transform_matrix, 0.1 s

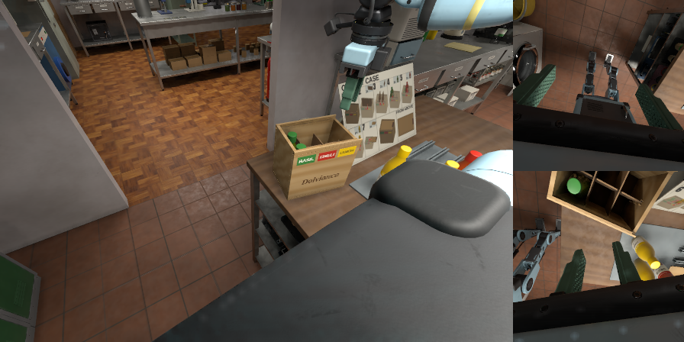R 382 -487 1199, 1 -1 -100, 35 -94 1, 38. L 414 121 1383, 0 0 -100, 0 -100 0, 110. Base. Head -33 44. Camera 93 -45 1438, 60 -39 -69, -54 -84 0
right matrix: 0.935 0.353 0.007 0.382 0.354 -0.935 -0.013 -0.487 0.002 0.014 -1.000 1.199; gripper: 0.038
left matrix: 1.000 0.001 -0.001 0.414 0.001 -1.000 0.000 0.121 -0.001 0.000 -1.000 1.383; gripper: 0.110
base: 0.000 0.000 0.000
head: -0.575 0.768

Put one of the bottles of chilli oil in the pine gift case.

right matrix: 0.962 0.274 -0.005 0.346 0.274 -0.962 -0.012 -0.517 -0.008 0.010 -1.000 1.198; gripper: 0.042
left matrix: 1.000 0.001 0.000 0.414 0.001 -1.000 0.000 0.122 0.000 0.000 -1.000 1.383
head: -0.572 0.766
